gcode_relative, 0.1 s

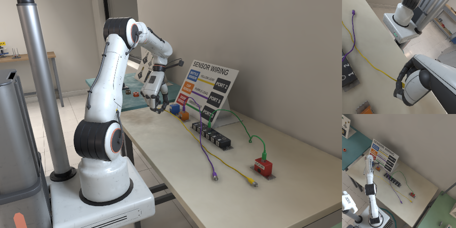R 434 398 83, 27 7 -96, -86 -42 -28, 0, tips 25 57 154, 27 77 157, 9 62 96, -14 59 85, -30 57 77. Base. Camera -37 -745 529, 38 85 -35, 90 -43 -4

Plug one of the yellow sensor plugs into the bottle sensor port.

G91 G1 X-0.7 Y3.5 Z5.8 A-2.3 B-2.3 C2.6 S0.0
M100 (thumb) 0.3 1.1 -0.8
M100 (index) 0.4 -1.1 -0.9
